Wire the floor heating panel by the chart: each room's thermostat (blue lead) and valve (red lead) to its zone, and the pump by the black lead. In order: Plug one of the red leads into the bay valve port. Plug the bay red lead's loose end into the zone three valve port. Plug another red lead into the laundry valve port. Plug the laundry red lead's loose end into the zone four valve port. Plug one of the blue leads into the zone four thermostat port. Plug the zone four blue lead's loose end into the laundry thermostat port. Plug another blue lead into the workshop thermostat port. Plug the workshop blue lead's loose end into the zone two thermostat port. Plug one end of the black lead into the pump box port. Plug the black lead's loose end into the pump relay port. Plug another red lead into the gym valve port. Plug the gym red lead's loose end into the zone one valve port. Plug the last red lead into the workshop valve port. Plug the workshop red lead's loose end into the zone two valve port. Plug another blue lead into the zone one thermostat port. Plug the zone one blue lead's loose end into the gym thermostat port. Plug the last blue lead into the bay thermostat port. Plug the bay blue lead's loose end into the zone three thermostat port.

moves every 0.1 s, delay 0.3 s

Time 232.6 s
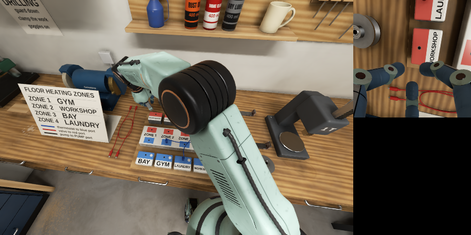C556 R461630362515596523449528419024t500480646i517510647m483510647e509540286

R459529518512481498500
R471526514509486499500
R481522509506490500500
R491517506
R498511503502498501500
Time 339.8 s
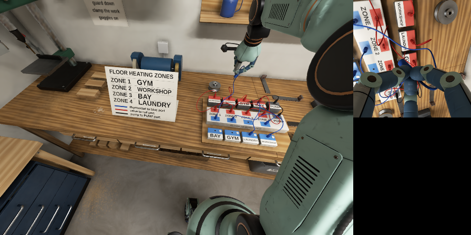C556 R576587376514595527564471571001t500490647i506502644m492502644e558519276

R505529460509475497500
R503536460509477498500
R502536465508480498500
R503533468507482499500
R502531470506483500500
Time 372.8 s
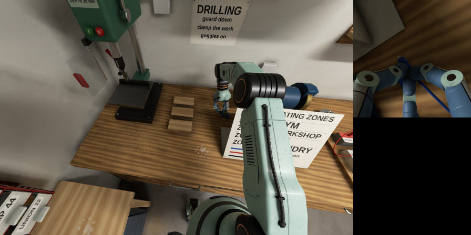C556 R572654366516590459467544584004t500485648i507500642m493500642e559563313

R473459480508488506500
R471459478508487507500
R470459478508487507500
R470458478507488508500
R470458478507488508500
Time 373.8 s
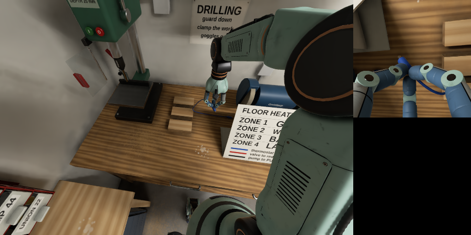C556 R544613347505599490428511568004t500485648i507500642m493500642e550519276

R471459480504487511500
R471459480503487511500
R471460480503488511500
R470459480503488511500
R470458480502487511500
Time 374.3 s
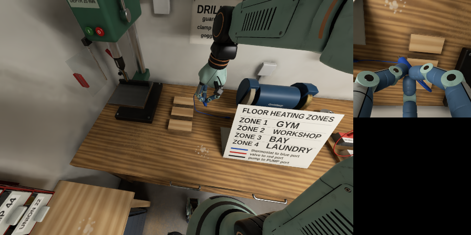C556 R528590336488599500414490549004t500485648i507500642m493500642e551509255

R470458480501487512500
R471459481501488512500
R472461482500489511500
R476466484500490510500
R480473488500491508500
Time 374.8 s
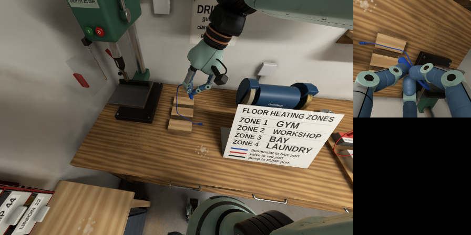C556 R511568325469595500409470527004t500485648i507500642m493500642e552506242

R486481492499494506500
R491488495499496504500
R496494497
hold
hold
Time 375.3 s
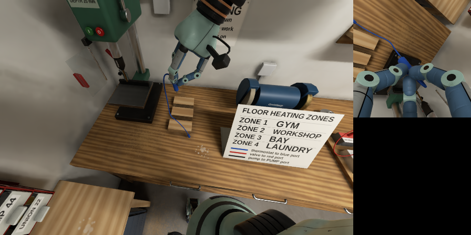C556 R500553318456590495411457513003t500485648i507500642m493500642e553505238

hold
hold
hold
hold
hold
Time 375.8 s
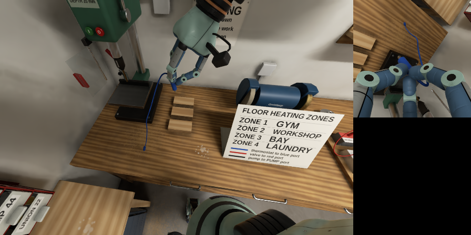C556 R499552317455589494411456512003t500485648i507500642m493500642e553505238

hold
B500499500
B499496500
R500500500 B499494500
B498492500
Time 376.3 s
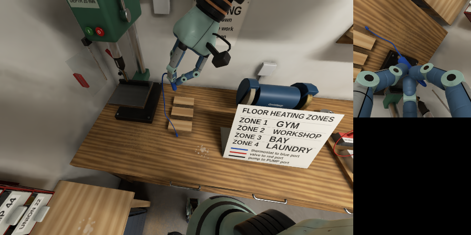C556 R499552317455589494411456512003t500485648i507500642m493500642e553505238

B498490500
B497488500
B497486501
B496484501
B496482500
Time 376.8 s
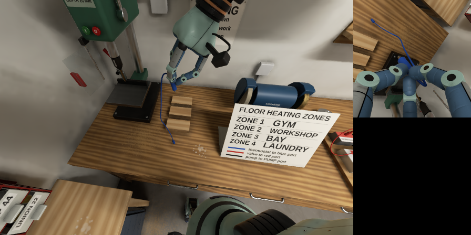C556 R499552317455589494411456512003t500485648i507500642m493500642e552505239

B496480500
B496479500
B495477501
B494474501
B494473500
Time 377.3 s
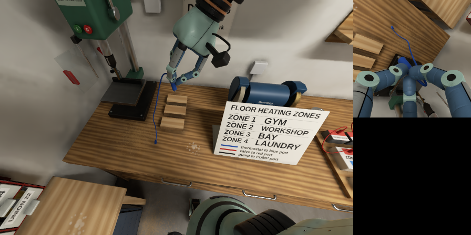C556 R499552317455589494411456512003t500485648i507500642m493500642e552505239

B494472500
B493470501
B493469501
B493467501
B493466500
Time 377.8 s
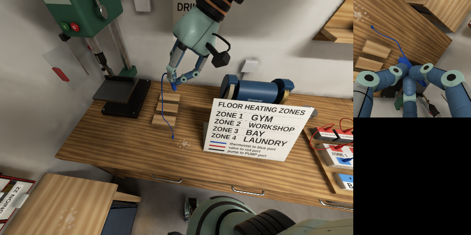C556 R499552317455589494411456512003t500485648i507500642m493500642e551505239

B492465500
B492464501
B492463501
B492462501
B491461501
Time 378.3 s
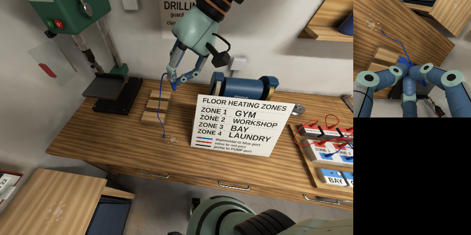C556 R499552317455589494411456512003t500485648i507500642m493500642e551505239

B491461501
B492461500
B492460500
B491460501
B491459501
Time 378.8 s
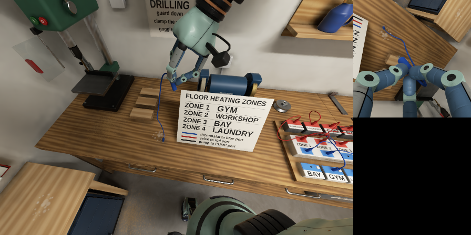C556 R499552317455589494411456512003t500485648i507500642m493500642e551505239

B491459501
B491460501
B491459501
B491459501
B491460501
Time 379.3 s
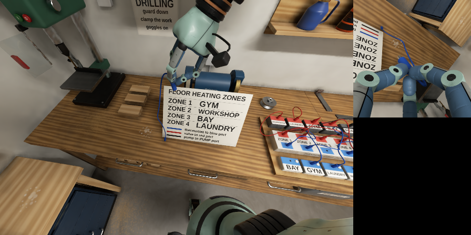C555 R499552317455589494411456512003t500485648i507500642m493500642e551506239

B491460501
B491460500
B492461500
B492462501
B492464501
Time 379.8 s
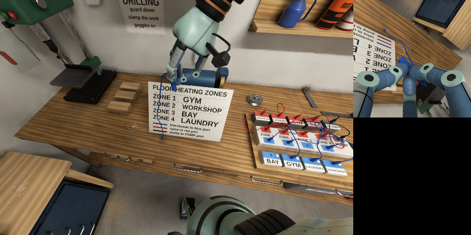C556 R499552317455589494411456512003t500485648i507500642m493500642e551505239

B492464501
B492465501
B493466501
B493468500
B493469500
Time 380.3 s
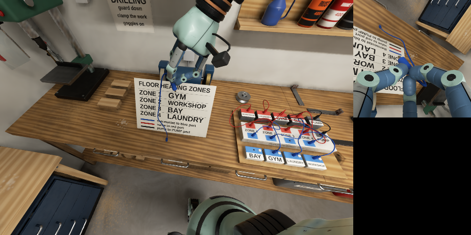C556 R499552317455589494411456512003t500485648i507500642m493500642e551505239

B493471500
B494472501
B495474501
B495475501
B495477500
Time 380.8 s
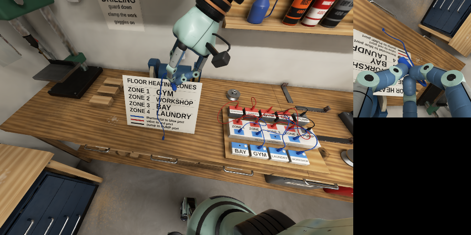C556 R499552317455589494411456512004t500485648i507500642m493500642e551505239

B495479500
B496481500
B496483500
B497485500
B497487501
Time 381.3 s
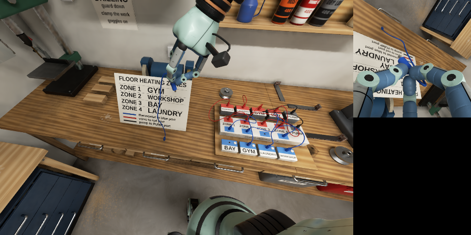C555 R499552317455589494411456512004t500485648i507500642m493500642e552505239

B498489501
B498491500
B498493500
B499496500
B500498500
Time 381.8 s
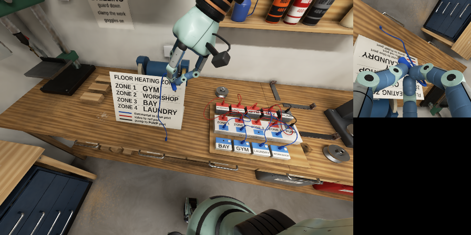C555 R499552317455589494411456512004t500485648i507500642m493500642e552505239

hold
hold
hold
hold
hold
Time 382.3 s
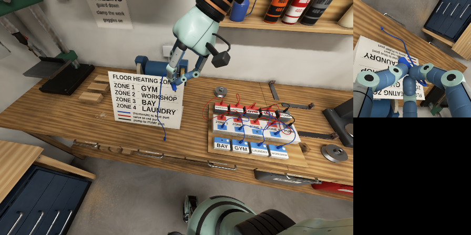C556 R499552317455589494411456512004t500485648i507500642m493500642e553505238

hold
hold
hold
hold
hold
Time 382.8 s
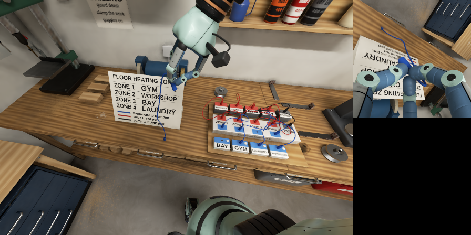C556 R499552317455589494411456512004t500485648i507500642m493500642e553505238

hold
hold
R506500500500501500500
R513501500500503501500
R524502499499505502500
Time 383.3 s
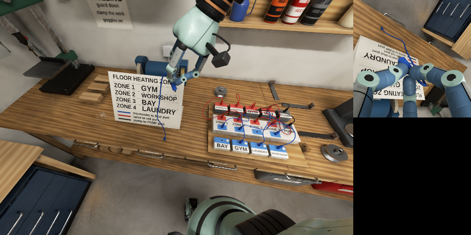C556 R499552317455589494411456512004t500485648i507500642m493500642e553505238

R535502499499507502500
R546503499499509503500
R553504499499510503500
R557504498499511503500
R557504499499512503500
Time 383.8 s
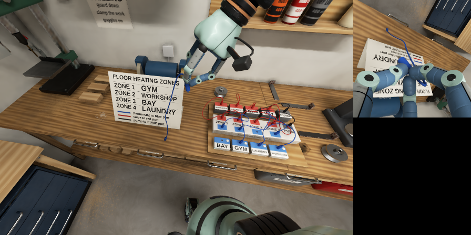C556 R511553317452588497414454520004t500485648i507500642m493500642e554505234

R558504499499512503500
R557505499499511503500
R555507499499511503500
R550512499500510502500
R539521500501507501500
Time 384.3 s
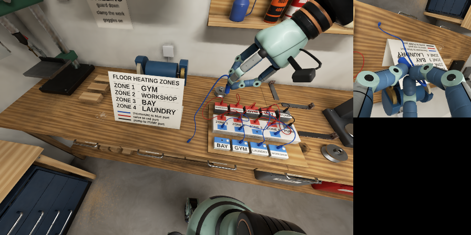C556 R542555316446584507424448538004t500485648i507500642m493500642e552505228

R528531501502505501500
R516542502503502500500
R507551503504500499500
R501555503505499499500
R499557503506499499500
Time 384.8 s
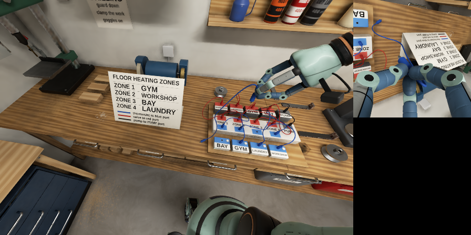C556 R563566316443580516433443547004t500485648i507500642m493500642e553505233

R499556503506498499500
R499558503505498499500
R500556503505498499500
R499555502505499499500
R499552502505499499500
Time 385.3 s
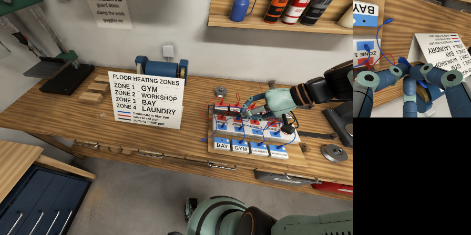C556 R564597318442579522431439539003t500485648i507500642m493500642e557506239

R500549501504499500500
R500545501
R500539501501500499500
R500532499
R500525499
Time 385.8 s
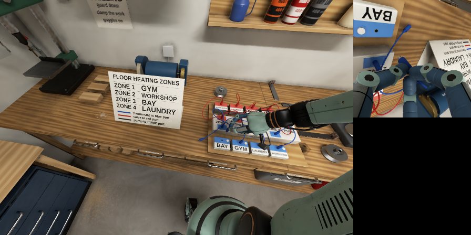C556 R563625320441576527431435532003t500485648i507500642m493500642e567510255

R500518499
R500511500
R500505500
hold
hold
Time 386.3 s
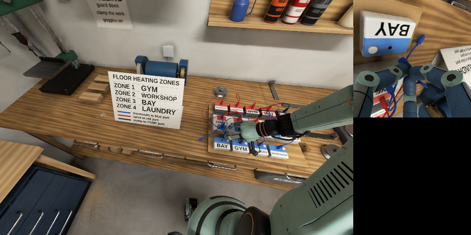C556 R563640320442576528430436531003t500485648i507500642m494500642e574516266

hold
hold
hold
hold
hold
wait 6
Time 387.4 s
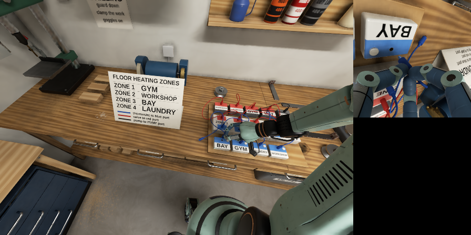C556 R563640320442577528430436531002t500485648i507500642m494500641e575517267

hold
hold
R501503500
R502506500
R502508500499500499500
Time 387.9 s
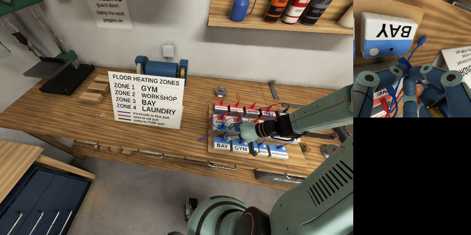C556 R563640320442577528430436531002t500486648i507500642m494499641e575517267

R502509499
R501509499
R501508500
R500505500
R500504500
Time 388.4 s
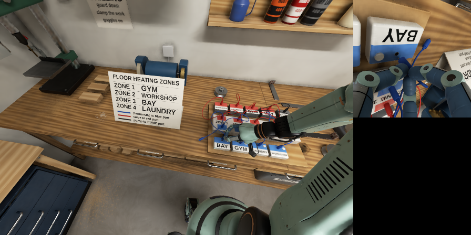C556 R564644320443577527430437532002t500485648i507500642m494499641e577518269

hold
hold
hold
R501503499
R502504499
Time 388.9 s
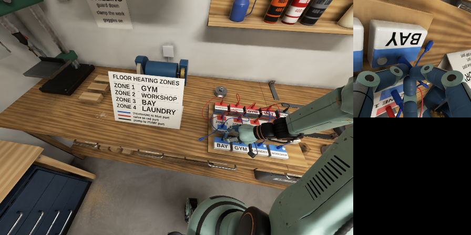C556 R564646320442577527430436532002t500486648i507501642m494500642e578520271

R501505499
R500505499t500500498
R500506500t500500496
R500506500t500499496
R500505500t500499499
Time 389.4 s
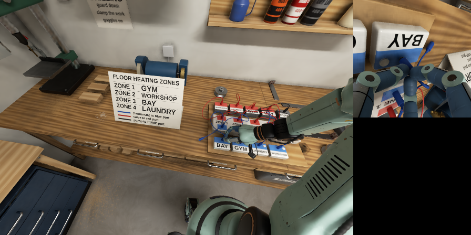C555 R565647320442577527430436532002t500487648i507501643m493501642e578520272

Rt500500502
R500504500i485493490
hold
hold
R499503500
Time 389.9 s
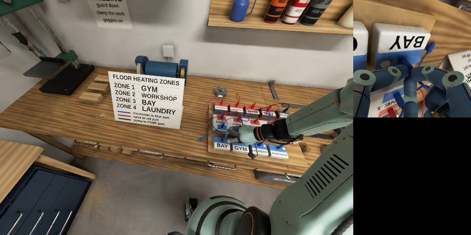C555 R565647319442577527430436532003t500486646i507502642m493501642e579521272

R499504500
R499505501
R500505501
R500507500
hold
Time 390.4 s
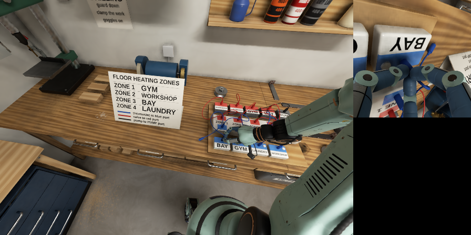C555 R565648319442577527430436532003t500487646i507502642m493501642e579521273

R500507501
hold
hold
hold
R499503501
R499500501
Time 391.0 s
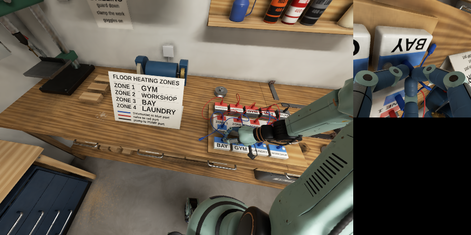C555 R565649319442577527430436532004t500487646i507504643m492503642e580522274

R499497501
R500496501
hold
R500498500
hold
Rt500503499
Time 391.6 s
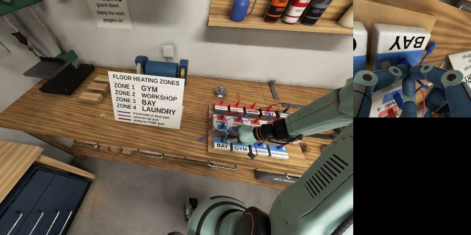C556 R565647319443577527430437532004t500486647i508499642m493499642e579521272

Rt500504498i484497490
R501498500t500506498
Rt500507497
hold
hold
Rt500493500i512511505m487512506
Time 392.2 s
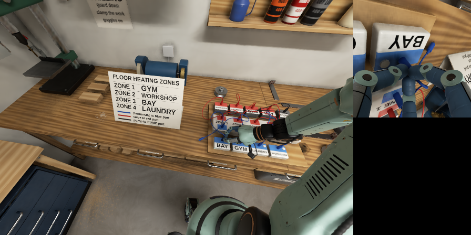C556 R565647320443577527430437532003t500486647i508499642m493499642e578520272

Rt500491500i514513505m485514506
R500499499t500491500i516515505m483516506
Rt500497500i506507502m494505502
Rt500501500i499500500m501499500
hold
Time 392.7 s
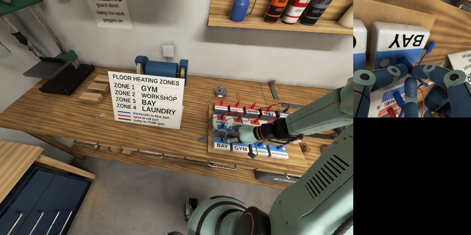C556 R565647320443577527430437532015t500482646i513506645m487507645e578520272

R500500500t500503500i496497499m504497499
R502497499t500507498i491494496m509494496
R504494498t500501500i499499499m502499499
R507490497t500507497i490494495m510494495
R510485496t500498501i502501502m497502502
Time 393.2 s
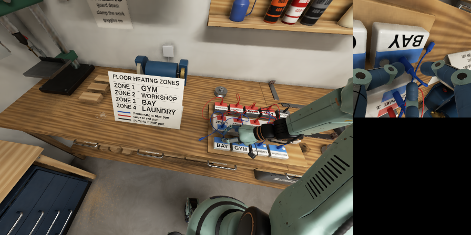C556 R565647319443577527430437532025t500480646i518511647m482510647e578520272

R513479494m497502502
R515475493t500496502i505503503
R512474494499498498500
R508473496498496496500
R497476500497491492500
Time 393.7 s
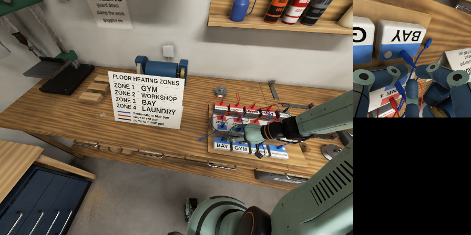C556 R569640317443577527429437532015t500484646i513508645m486508646e577517265

R486480504495486487500
R473487507494481481500
R462492510495477475500
R457500512497476473500
R455507512499475472500
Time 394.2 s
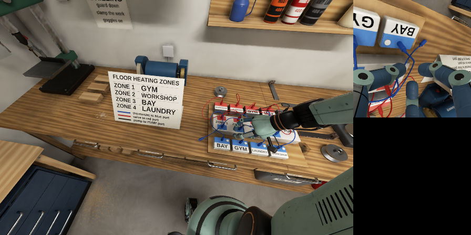C556 R570627316450585516419448525020t500482647i516509646m484509647e568511256

R455516511502474472500
R457523510504475474500
R461530508506478477500
R469533507507482482500
R478531504506487488500
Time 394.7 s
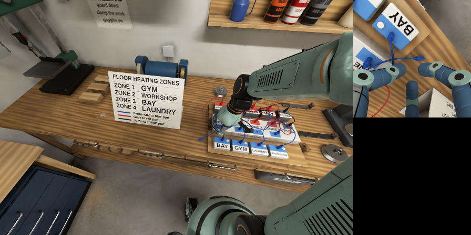C556 R549629321496600499401496485020t500482647i516509646m484509647e554509256

R487526501504492493500
R494518500502496496500
R498511500
hold
hold
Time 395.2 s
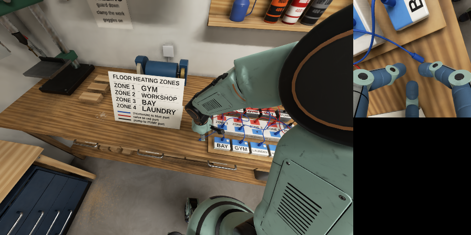C556 R535644325525596512413528458020t500482647i516509647m484509647e541516269

hold
R502506501500503500500
R504513502500506500500
R506521503500509501500
R508527504500512501500
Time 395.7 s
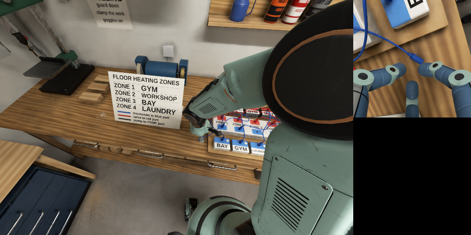C556 R534647325527596513414529458020t500482647i516509647m484509647e539517271

R507527503500510500500
R504523502501506500500
R502517500
R501512500500501500500
R501508500
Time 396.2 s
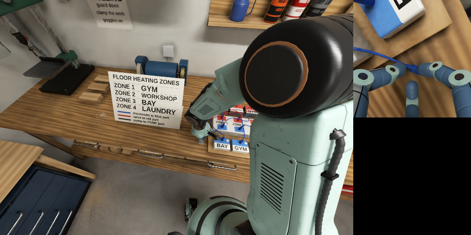C556 R538659326528596508408529472020t500482647i516509647m484509647e538523281

R500505500
hold
Rt500499500
hold
Ri501502501
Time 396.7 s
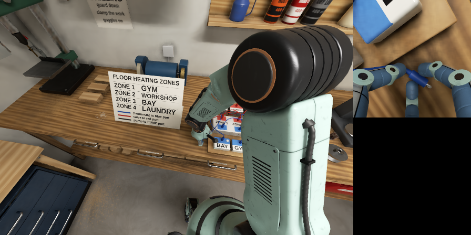C556 R538664327528596508408529475019t500482647i516508646m485508646e536527285

Rm499502501
hold
R501502500i501503501
R501501500t500499501m499503502
hold
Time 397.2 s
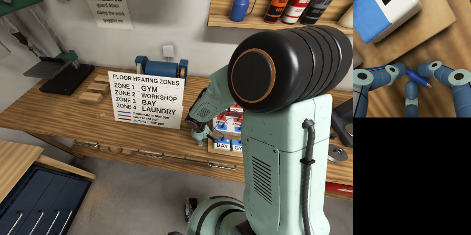C556 R538664327528596508408529475019t500482646i515508646m484508646e536527285

hold
hold
Ri492495500m508495500
Ri485491493m515491492
Rm514492492
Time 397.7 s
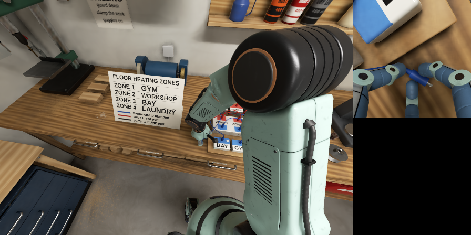C556 R538664327528596508408529475020t500482647i516509646m485509646e536527285

Ri490497494m510497494
Ri491501496m509501497
Ri492501496
Rt500499500m508501497
hold
